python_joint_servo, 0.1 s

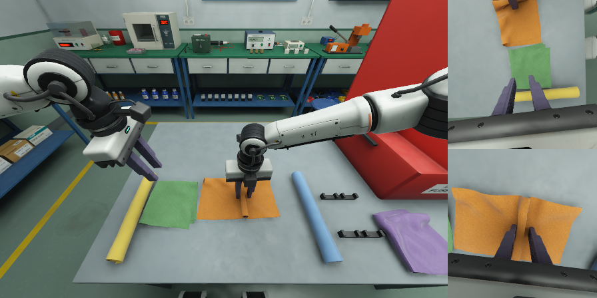R joints 101 20 -119 103 -85 64 77, 414 -69 814, 0 0 -100, 5 -100 0, 29. L joints 99 57 -87 122 -82 87 -24, 400 192 971, 10 -14 -99, -100 -1 -10, 30. Torso joints 332. Base. Head 0 45. Camera 151 0 1304, 71 0 -71, 0 -100 0
right.servo_j([1.765, 0.348, -2.072, 1.802, -1.484, 1.110, 1.337])
right.gripper.move(0.029)
left.servo_j([1.730, 0.995, -1.510, 2.123, -1.425, 1.523, -0.427])
left.gripper.move(0.030)
torso.move(0.332)
base.move(0.000, 0.000, 0.000)
head.move(0.001, 0.785)

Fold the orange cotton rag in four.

right.servo_j([1.761, 0.346, -2.074, 1.801, -1.486, 1.108, 1.337])
right.gripper.move(0.025)
left.servo_j([1.730, 0.994, -1.511, 2.122, -1.425, 1.523, -0.427])
